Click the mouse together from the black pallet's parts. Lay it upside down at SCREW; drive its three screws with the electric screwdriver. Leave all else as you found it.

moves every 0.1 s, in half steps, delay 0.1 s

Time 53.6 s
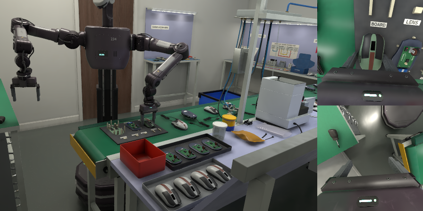C519 R326617577500600500597500524110e295522639 L494660623500600500419500442075e541545660

L501500502500500500494
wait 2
L502494503
L502488503
L499474503
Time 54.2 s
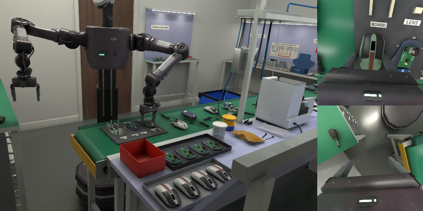C519 R326617577500600500597500524110e295522639 L494659623500600500419500442074e541545660

L499460503
L500450500
L495450496
L477462486e492482477
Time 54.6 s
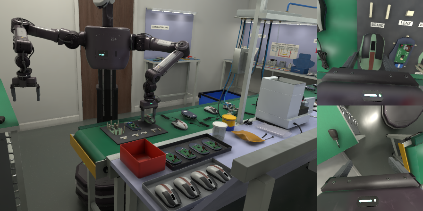C519 R326617577500600500597500524110e295522639 L494651623500600500419500442074e542542663

L458478475e477490450
L441490464e463500431
L431496456e453504423
L431502456
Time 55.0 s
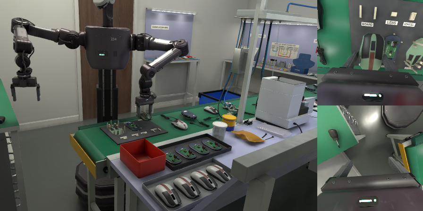C519 R326617577500600500597500524110e295522639 L485646618500600500419500442074e538539654

L438506464498500501500
L459514477
L481524489
L494534499
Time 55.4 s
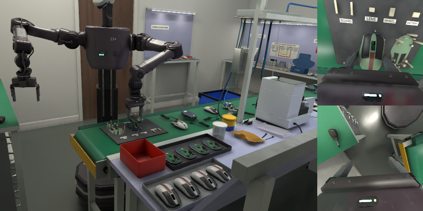C519 R326617577500600500597500524110e295522639 L472647609500600500419500441074e528542641

L501536502
L501528502
L501516502
L501508502
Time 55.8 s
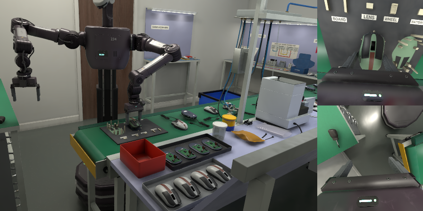C519 R326617577500600500597500524110e295522639 L472655608500600500419500441074e526546640

hold
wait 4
L501498502
hold
L501498502
